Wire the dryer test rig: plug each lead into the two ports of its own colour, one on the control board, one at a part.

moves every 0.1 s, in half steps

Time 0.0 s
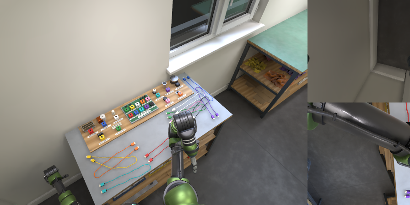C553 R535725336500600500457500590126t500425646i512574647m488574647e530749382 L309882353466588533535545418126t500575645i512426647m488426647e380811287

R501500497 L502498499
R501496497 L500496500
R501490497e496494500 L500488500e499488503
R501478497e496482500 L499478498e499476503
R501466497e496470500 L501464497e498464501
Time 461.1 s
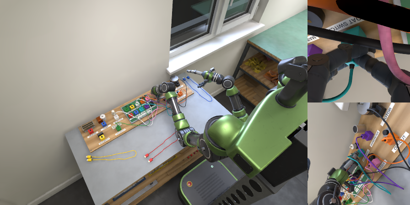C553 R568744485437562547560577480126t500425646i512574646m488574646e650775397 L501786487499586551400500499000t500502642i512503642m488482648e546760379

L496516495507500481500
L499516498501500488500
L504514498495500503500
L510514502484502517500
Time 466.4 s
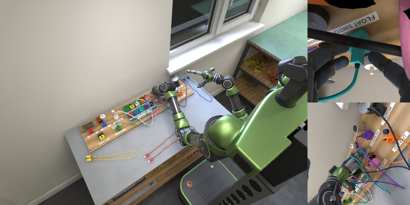C553 R567744485436562546561577480126t500425646i512574646m488574646e650775397 L503787487500587549400501499024t500521646i512480646m488480647e546760380

R458500453499486498500 L500462487
R452500445500484500500 L501454484502502504500
R449500444500482500500 L501456484501504511500
R457500452500484500500 L503456483502506519500
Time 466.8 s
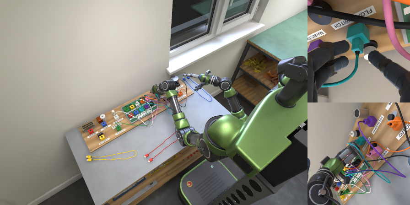C553 R559744477433562540563577485126t500425646i512574646m488574646e650775397 L503780486499587549400499500024t500521646i512480646m488479647e546760380

R466500461500488500500 L505452478503510530500
R479500474500492500500 L505444473504512536500m500501500
R489500485 L507440468504512540500
L509442463504510540500
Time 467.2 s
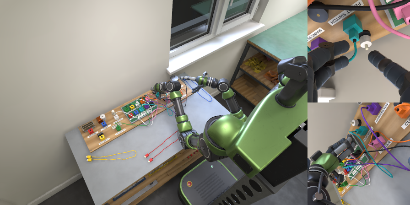C553 R555744472431563536564576489126t500425646i512574646m488574646e649775397 L503772482486585551402480506024t500521646i512480646m488480647e549763376

L508446456503510543500
L508452452503510543500
R501498497 L508456447503510543500
L508462443500508542500
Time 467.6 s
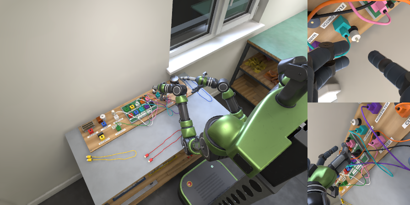C553 R554745471431563536564576489126t500425646i512574646m488574646e649775397 L504763474469578554411456511024t500521646i512480646m488480647e554768368

L509470438500508542500
L505476436500508542500
L504482434500508542500
L501486431498508543500
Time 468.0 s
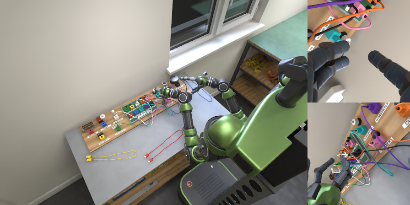C553 R554744471431563536564576489126t500425646i512574646m488574646e649775397 L505758464453568556425436515024t500521646i512480646m488480647e557772355

L500492429498510543500
L496496427498510543500
L496500427498510543500
L494502426495510542500
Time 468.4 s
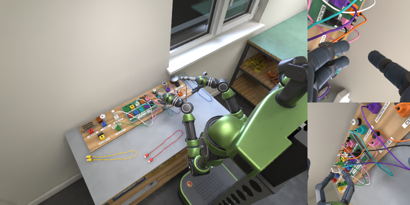C553 R554744471431563536564576489126t500425646i512574646m488574646e649775397 L504757452440556558444419520024t500521646i512480646m488480647e560775338

L491506425493512541500
L489510421493512541500
L488514419490512540500
L490518418488512539500
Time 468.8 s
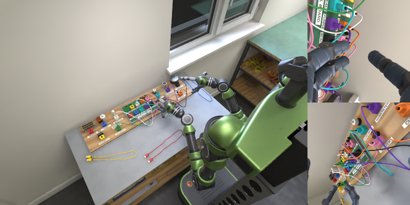C553 R554744471431563536564576489126t500425646i512574646m488574646e649775397 L502758439433543560466410527024t500521646i512480646m488480647e564775320

L490522418482514537500
L490526418477512535500
L490528418473512533500
L491530420470510530500
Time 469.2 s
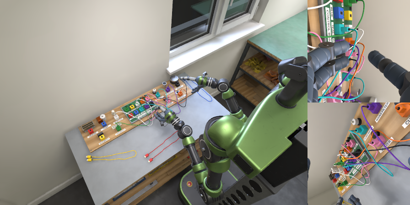C553 R554744471431563536564576489126t500425646i512574646m488574646e649775397 L500762425429535561488409539024t500521646i512480646m488480647e571771304

L490530423468506526500
L489528426465504523500
L489526430463502520500
L488524433460500519500
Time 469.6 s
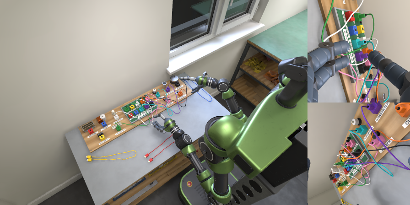C553 R554744471431563536564576489126t500425646i512574646m488574646e649775397 L498767413426537556502418557024t500521646i512480646m488480647e581767296

L490522436459498517500
L490520441460496514500
Re500500500 L489518443461494512500e532484489
L487516444462490509500e524492491
